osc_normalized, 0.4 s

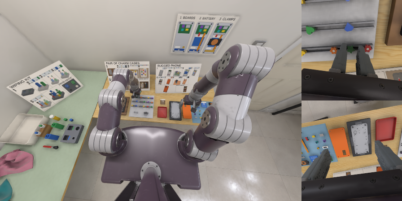R 336 -242 1050, 0 0 -100, 0 100 0, 94. L 526 174 844, 0 0 -100, 27 96 0, 23. Base. Camera 9 3 1709, 48 3 -88, 6 -100 0

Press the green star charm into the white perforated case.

[0.000, 0.000, 0.000, 0.000, 0.000, 0.000, -1.00, -0.001, -0.004, -0.043, 0.000, 0.000, 0.000, 0.51, 0.000, 0.000, 0.000]
